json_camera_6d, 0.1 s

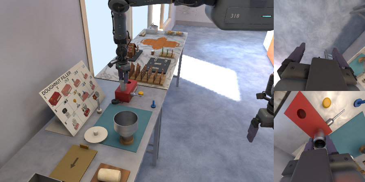R -89 -74 1361, 0 84 54, 66 40 -63, 42. L 474 175 758, 0 84 54, -100 -3 4, 94. Base. Camera 827, 0 -84 -54
{"right": {"position": [-0.089, -0.074, 1.361], "rotation": [0.748, -0.363, 0.556, 0.663, 0.404, -0.630], "gripper": 0.042}, "left": {"position": [0.474, 0.175, 0.758], "rotation": [-0.045, 0.541, -0.840, -0.999, -0.025, 0.038], "gripper": 0.094}, "base": [0.000, 0.000, 0.000]}

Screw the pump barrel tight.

{"right": {"position": [-0.093, -0.075, 1.362], "rotation": [0.976, -0.114, 0.185, 0.217, 0.530, -0.820], "gripper": 0.038}, "left": {"position": [0.474, 0.175, 0.758], "rotation": [-0.045, 0.540, -0.840, -0.999, -0.026, 0.037], "gripper": 0.094}, "base": [0.000, 0.000, 0.000]}
